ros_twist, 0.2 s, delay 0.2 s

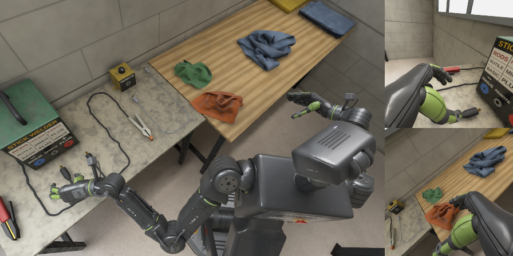R 360 -56 334, -3 85 -53, 99 -6 -15, 96, tips 15 -12 123, 21 106 124, 4 106 125, -13 107 122, -28 104 102. L -1 775 150, 41 59 -69, 70 -69 -18, 63, tips 15 -7 124, 24 -84 126, 6 -87 125, -10 -40 66, -21 -39 60. Base. Camera -175 404 1022, 47 -8 -88, 8 -99 13

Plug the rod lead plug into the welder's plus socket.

right_twist: {linear: {x: 0.000, y: 0.000, z: 0.000}, angular: {x: 0.00, y: 0.00, z: 0.00}}
right_gripper: {position: 0.096}
right_thumb: {thumb_x: 0.000, thumb_y: 0.000, thumb_z: 0.000}
right_index: {index_x: 0.000, index_y: 0.000, index_z: 0.000}
right_middle: {middle_x: 0.000, middle_y: 0.000, middle_z: 0.000}
right_ring: {ring_x: 0.000, ring_y: 0.000, ring_z: 0.000}
right_little: {little_x: 0.000, little_y: 0.000, little_z: 0.000}
left_twist: {linear: {x: 0.040, y: 0.039, z: -0.094}, angular: {x: 0.00, y: 0.00, z: 0.00}}
left_gripper: {position: 0.047}
left_thumb: {thumb_x: 0.000, thumb_y: 0.006, thumb_z: 0.000}
left_index: {index_x: 0.000, index_y: 0.006, index_z: 0.000}
left_middle: {middle_x: 0.002, middle_y: 0.006, middle_z: 0.000}
left_ring: {ring_x: 0.000, ring_y: 0.000, ring_z: 0.000}
left_little: {little_x: 0.000, little_y: 0.000, little_z: 0.000}
cmd_vel: {linear: {x: 0.000, y: 0.000}, angular: {z: 0.00}}
